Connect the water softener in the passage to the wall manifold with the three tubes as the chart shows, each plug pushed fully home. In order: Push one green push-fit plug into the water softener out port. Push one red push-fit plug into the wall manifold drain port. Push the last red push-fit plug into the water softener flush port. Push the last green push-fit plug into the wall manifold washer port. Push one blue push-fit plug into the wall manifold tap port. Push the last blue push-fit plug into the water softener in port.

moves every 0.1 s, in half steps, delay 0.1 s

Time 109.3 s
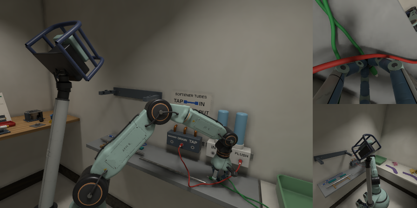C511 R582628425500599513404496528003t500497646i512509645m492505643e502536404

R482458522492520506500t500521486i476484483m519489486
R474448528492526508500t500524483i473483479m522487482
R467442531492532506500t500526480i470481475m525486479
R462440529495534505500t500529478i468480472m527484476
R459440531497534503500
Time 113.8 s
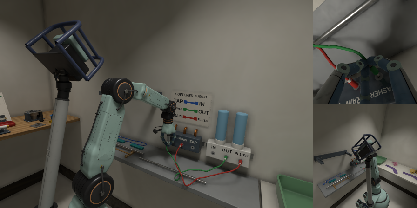C511 R522606473507599512506488599000t500498646i512507645m493505643e461516406

R504500507
R504498507
R503500505
hold
Rt500518488i480488486m514491490
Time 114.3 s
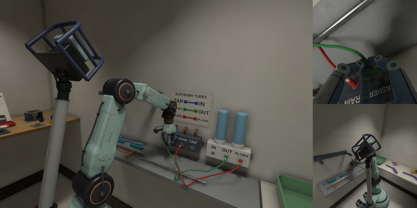C511 R523606474507599512506488599000t500497647i512507645m493504643e462517407

Rt500521486i476486483m518489487
Rt500525482i472484478m522487482
R503498505t500527479i469482474m525485478
R504498509t500530476i466481470m528484474
R507498514m527484475
R510498517
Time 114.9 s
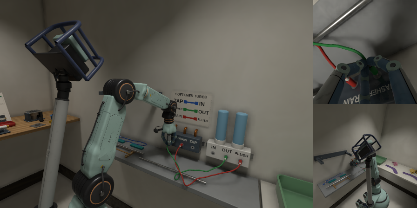C511 R523606475507599511505488599000t500498646i511506645m494503642e463517407

R512500519
R512500519i467482471
R513498522
R515498522
R515500522
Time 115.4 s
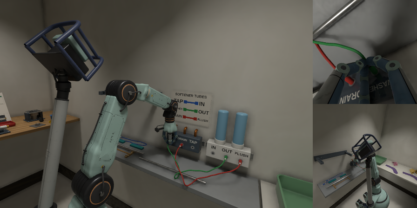C511 R524605477507599511506488599000t500497647i511505645m494502642e465519409

R514500524t500530477i468483472m526487477
Rt500528480i472486477m523490481
R513500520t500525484i476489482m519492486
R509500513t500522487i480492487m515495490
R503500503t500518490i485495491m510498494
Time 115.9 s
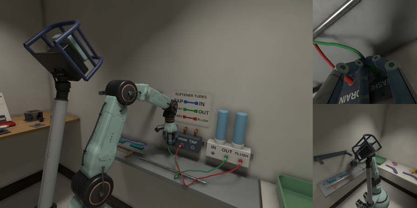C511 R525605478507599512507487599000t500494648i511503645m494500643e465519410

R499500496t500514493i490498495m505500497
R496500493t500510496i495500498m501502500
R497500495t500509496
hold
Rt500509495i493497496m503498498
Ri491496496m504497498
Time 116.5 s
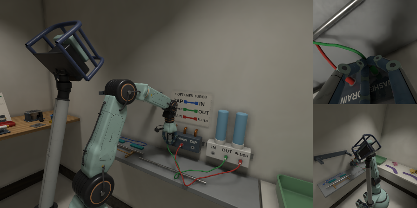C511 R524605477507599512506488599001t500497647i512506646m492505644e463518408

Rt500509495
R499500498t500502497i495498497m501499499
Rt500489499i502502500m494503502
R497500495t500481500i507505501m489506503
R494500492t500480500i508505501m489506503
R494496490t500483500i507504501
R494490490t500489499i503502500
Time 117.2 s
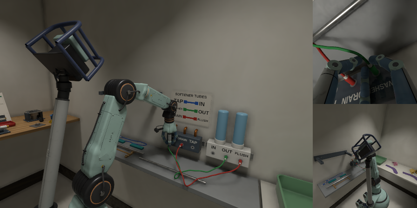C511 R523605476507599512506488599022t500482647i517510646m484509646e463517408

R492482490t500495500
R489476487t500501501
R480470480t500504501
R467466475t500504500
R442470467498494500500t500503500
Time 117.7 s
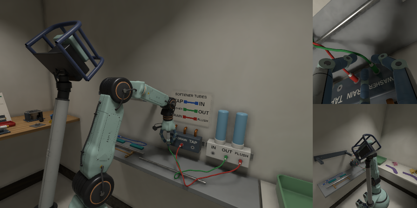C511 R521600472507599512506488599032t500474647i520512646m480511647e459515403

R422478459498486500500
R411486461498476501500
R409492468498468501500
R407500476498462501500
R407506484498462501500
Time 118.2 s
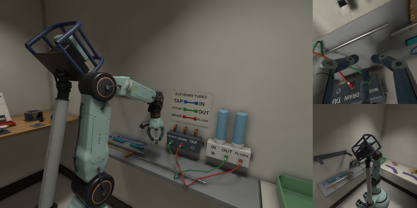C511 R500594462506599512489489599030t500477647i520512646m480511647e446511387

R406512495498462501500
R404516502498462500500
R407518516498464501500
R408520528498462501500
R418524547498462501500
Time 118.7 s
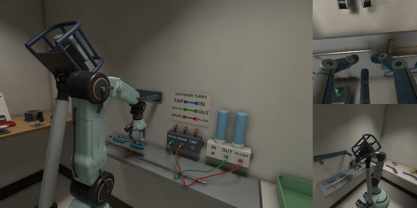C511 R474598461503599511456491589030t500477647i520512646m480511647e446511376

R428524562498462500500
R436524572500462500500
R441524578500462502500
R444524581500462502500
R446526583500462500500
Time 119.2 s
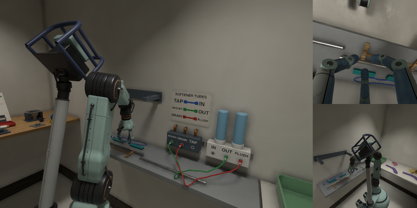C511 R456604477500600510428494569030t500477647i520512646m480511647e454512390

R448526582500462500500
R450524582500462500500
R452524585500464498500
R453524585502464499500
R453524585502462499500
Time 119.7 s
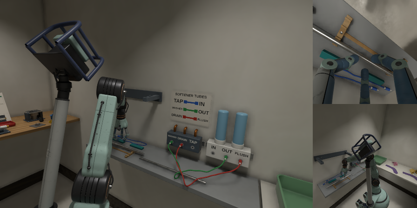C511 R442610499499600508408495539030t500477647i520512646m480511647e452518414

R456524584500462498500
R455526586500462500500
R457526586502464500500
R456526590502472499500
R457526588502482499500
